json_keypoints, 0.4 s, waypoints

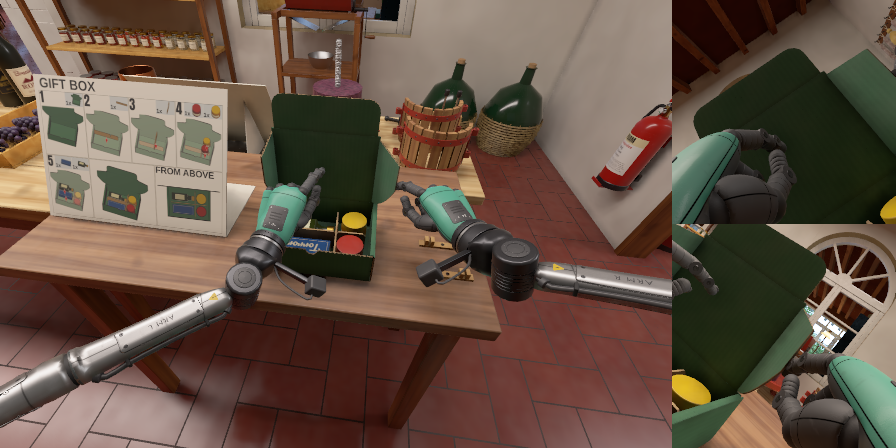R 546 -239 103, 63 9 -77, 76 11 64, 0, tips 32 78 95, 29 110 121, 5 40 64, -10 38 58, -22 38 55. L 614 -53 107, 76 -41 -50, -44 23 -87, 0, tips 33 -78 94, 29 -110 121, 5 -40 64, -10 -37 59, -22 -37 54. Base. Head -10 35. Camera 149 -15 484, 72 -14 -68, -17 -98 2
{"right": {"points": [470.4, -250.5, 195.6, 538.9, -240.2, 97.1, 554.1, -238.1, 109.9], "thumb": [32.5, 78.4, 94.5], "index": [29.1, 109.9, 121.4], "middle": [5.4, 40.3, 63.8], "ring": [-10.2, 37.9, 58.2], "little": [-22.4, 37.7, 54.8]}, "left": {"points": [522.0, -4.0, 166.9, 609.4, -50.8, 98.5, 618.2, -55.4, 115.8], "thumb": [33.1, -78.4, 94.4], "index": [28.6, -109.7, 121.5], "middle": [5.3, -40.4, 63.9], "ring": [-10.0, -37.2, 58.7], "little": [-22.0, -37.4, 54.5]}, "base": [0.0, 0.0, 0.000], "head": [-0.174, 0.612]}

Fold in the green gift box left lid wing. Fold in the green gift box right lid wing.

{"right": {"points": [469.1, -213.4, 196.0, 537.5, -203.1, 97.5, 552.7, -200.9, 110.3], "thumb": [33.2, 77.8, 94.9], "index": [29.8, 109.5, 121.7], "middle": [5.3, 40.3, 63.7], "ring": [-10.3, 38.0, 58.2], "little": [-21.7, 37.4, 54.9]}, "left": {"points": [521.7, -3.9, 166.6, 609.0, -50.8, 98.2, 617.8, -55.4, 115.6], "thumb": [33.5, -78.6, 94.5], "middle": [5.3, -40.5, 63.8], "ring": [-10.1, -37.3, 58.7], "little": [-21.8, -37.2, 54.7]}}
